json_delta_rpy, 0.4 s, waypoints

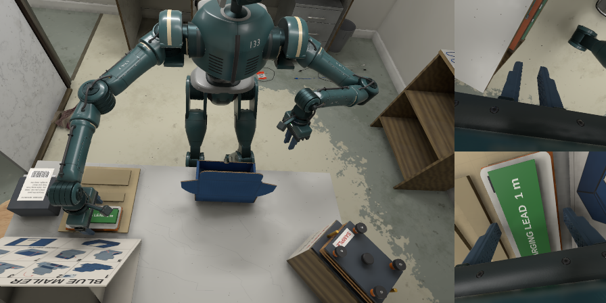R 571 -471 836, -2 0 -100, 100 -8 -2, 92. L 348 215 915, 14 1 -99, -96 -26 -13, 24. Base. Camera 847 -143 1687, -51 13 -85, 8 99 10

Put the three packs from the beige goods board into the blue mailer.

{"right": {"position": {"x": -0.1, "y": -0.2, "z": -5.0}}, "base": {"forward": -0.1, "left": 0.0, "turn_left": 0.0}}
